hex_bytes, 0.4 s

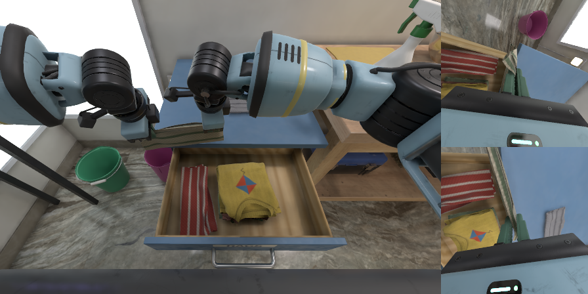R -30 350 355, -6 94 34, -16 -34 93, 11. L -192 349 324, -5 94 33, -17 -33 93, 3. Base. Head 0 52. Camera 571, 0 79 62, 100 0 0

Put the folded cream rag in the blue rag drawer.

8667D37DE8A28D4553F357F860373A89A8D0550F2A800800800800800
